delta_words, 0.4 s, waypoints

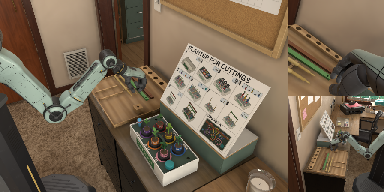R -58 744 1052, 6 100 2, 89 -6 44, 13, tips 20 40 149, 31 72 150, 8 72 150, -13 48 80. Base. Camera 1604, -1 60 80, 100 2 0

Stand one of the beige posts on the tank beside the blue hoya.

R left 28 down 37 away 105 ccw 2 open 1t500500500i500500500m500500500r500500500 B500500500
